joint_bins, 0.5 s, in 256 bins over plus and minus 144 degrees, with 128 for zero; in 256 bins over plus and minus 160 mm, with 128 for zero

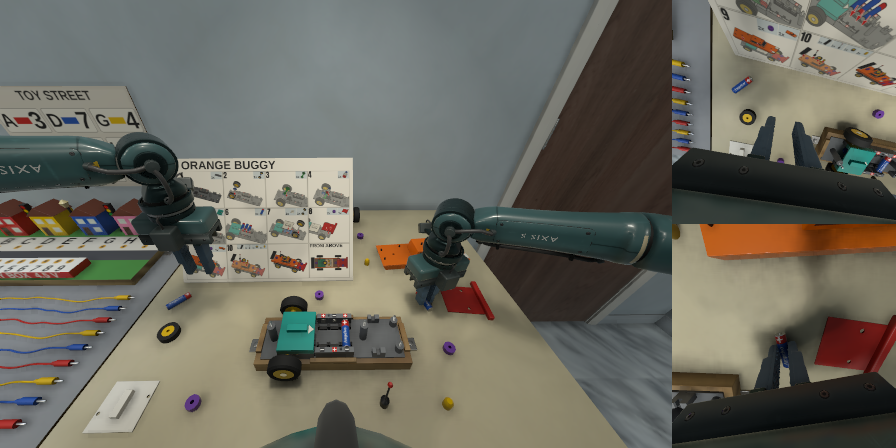R joints 95 48 -104 108 -90 79 44, 436 -200 19, 0 0 -100, 28 -96 0, 13. L joints 129 54 -126 111 -71 80 50, 421 260 130, 0 0 -100, 3 -100 0, 25. Torso joints 276. Base. Head 0 35. Camera 117 0 442, 82 0 -57, 0 -100 0

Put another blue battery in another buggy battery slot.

128 123 133 129 135 123 138 16 128 128 128 128 128 128 128 58 129 128 128 128 128 128
